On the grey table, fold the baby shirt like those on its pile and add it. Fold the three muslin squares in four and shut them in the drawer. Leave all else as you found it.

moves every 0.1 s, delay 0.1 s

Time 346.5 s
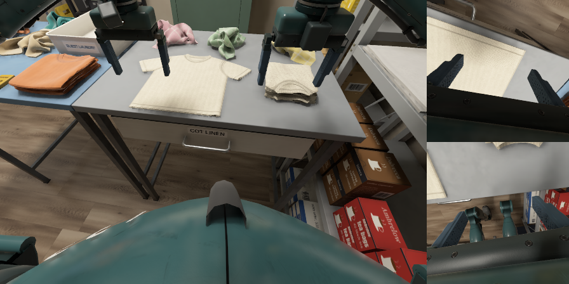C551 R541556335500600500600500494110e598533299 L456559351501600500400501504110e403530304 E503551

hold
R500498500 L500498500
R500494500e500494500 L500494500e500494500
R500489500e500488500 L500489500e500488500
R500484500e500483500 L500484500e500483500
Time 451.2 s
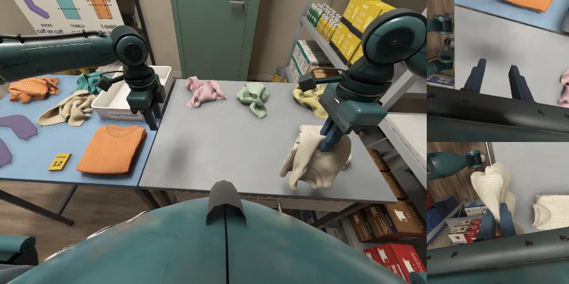C551 R567581310499599486504514599009e625540272 L457594343500600500505500600040e396532300 E503551

R536500495
R530500496
R523500497
R513500498
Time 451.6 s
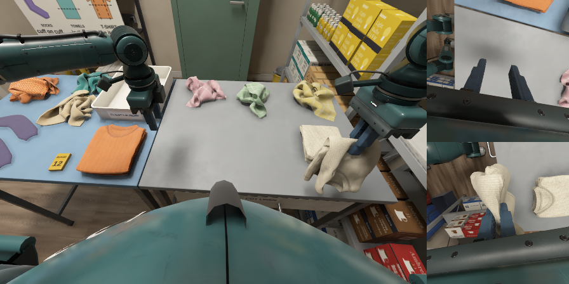C551 R580581308499599486504514599009e630540261 L457594343500600500505500600040e396532300 E503551

hold
hold
hold
hold
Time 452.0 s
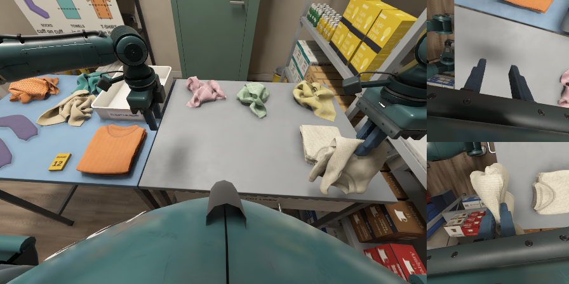C551 R581581308499599486504514599009e631540260 L457594343500600500505500600040e396532300 E503551

B501499500
B507495500
L500500500 B518487500
B528479500
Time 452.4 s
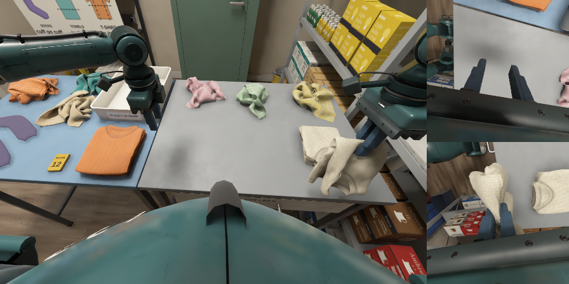C551 R581580308500599486504514599009e631540261 L457594344500600500505500600040e396533301 E503551

B536473500
B539470500
B537471500
B532475500
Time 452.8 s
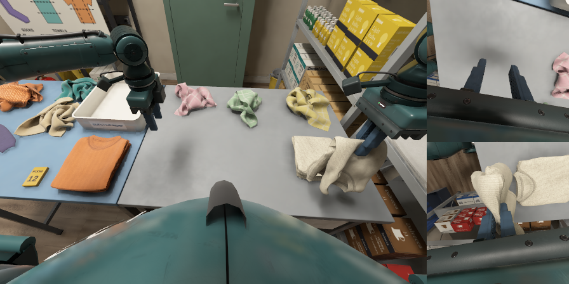C551 R581581308499599486504514599009e630540260 L457594343500600500505500600040e396532300 E503551

B523483500
B512491500
hold
hold
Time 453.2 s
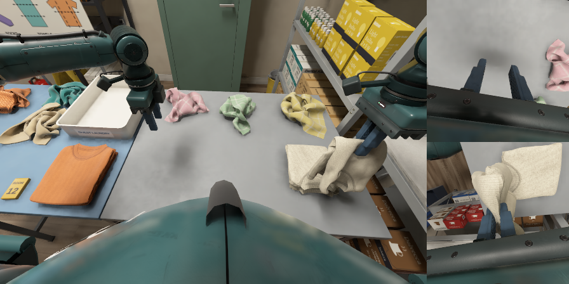C551 R581581308499599486504514599009e630540260 L457594343500600500505500600040e396532300 E503551

hold
hold
R501500501
hold
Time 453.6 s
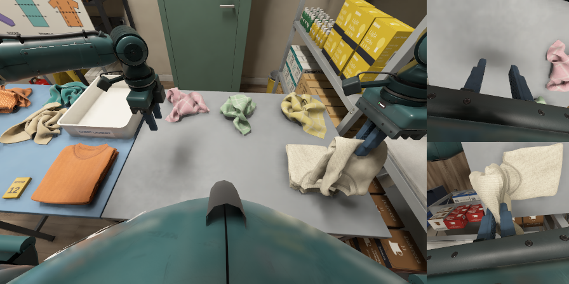C551 R581581308499599486504514599009e631540260 L457594343500600500505500600040e396532300 E503551

hold
hold
hold
hold
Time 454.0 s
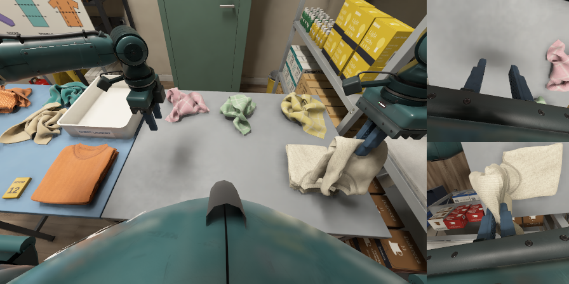C551 R581581308499599486504514599009e631540260 L457594343500600500505500600040e396532300 E503551

hold
hold
hold
hold
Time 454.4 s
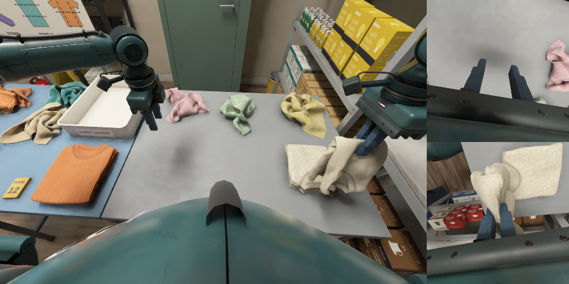C551 R581581308499599486504514599009e631540260 L457594343500600500505500600040e396532300 E503551

hold
hold
hold
hold
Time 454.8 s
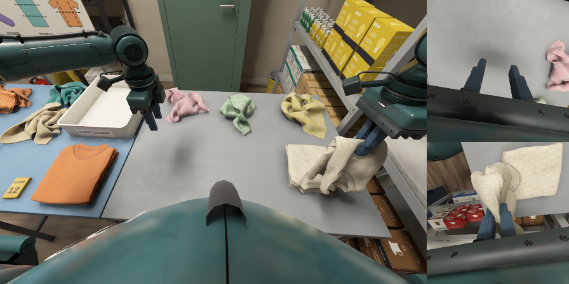C551 R581581308499599486504514599009e631540260 L457594343500600500505500600040e396532300 E503551

hold
hold
hold
hold
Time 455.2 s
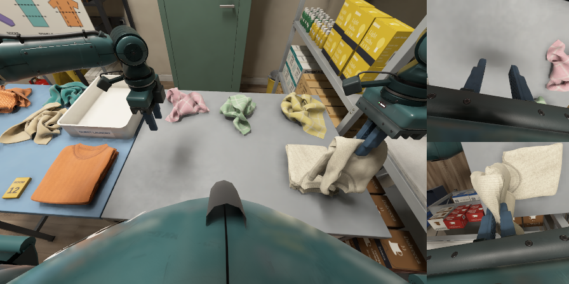C551 R581581308499599486504514599009e631540260 L457594343500600500505500600040e396532300 E503551

hold
hold
hold
hold
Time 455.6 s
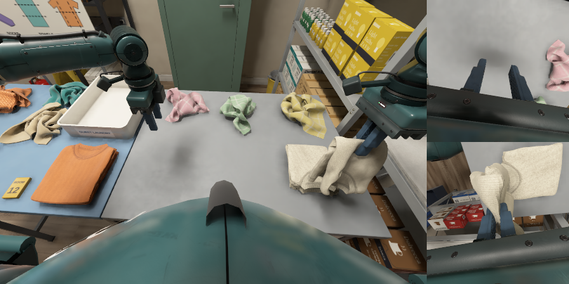C551 R581581308499599486504514599009e631540260 L457594343500600500505500600040e396532300 E503551

hold
R500503501498500500500
R500507501496500500500
R500510502494500500500
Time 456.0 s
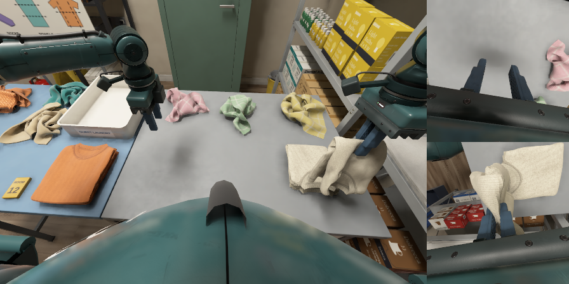C551 R581583308499598482505518598009e630540261 L457594343500600500505500600040e396532300 E503551

R500511502493500500500
R501512502493500500500
R501513502493499501500
R501513503492500501500
